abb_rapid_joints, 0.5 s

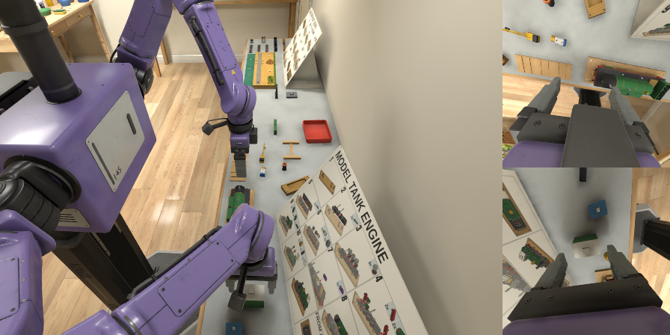R joints 105 58 64 118 -62 -90 -7, 440 -218 90, -1 0 -100, -100 -2 1, 76. L joints 153 11 26 126 -23 -45 61, 389 133 137, 0 1 -100, 3 -100 -1, 94. Torso joints 734. Base. Camera 479 -485 701, -8 72 -69, 100 7 -3
T_ROB_R: MoveAbsJ [105.5,57.7,64.2,117.8,-61.8,-89.5,-7.0], vmax, fine, tool0;
T_ROB_R: g_MoveTo 75.9;
T_ROB_L: MoveAbsJ [153.1,10.7,25.9,126.1,-23.2,-44.7,61.3], vmax, fine, tool0;
T_ROB_L: g_MoveTo 93.9;
Set_torso [734.1];
Set_base [0.0,0.0,0.0];

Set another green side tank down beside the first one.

T_ROB_R: MoveAbsJ [105.3,57.6,64.2,117.7,-61.9,-89.4,-7.0], vmax, fine, tool0;
T_ROB_L: MoveAbsJ [147.8,-6.9,40.2,119.6,-17.4,-39.8,73.3], vmax, fine, tool0;
Set_torso [735.0];
Set_base [0.2,0.0,0.0];
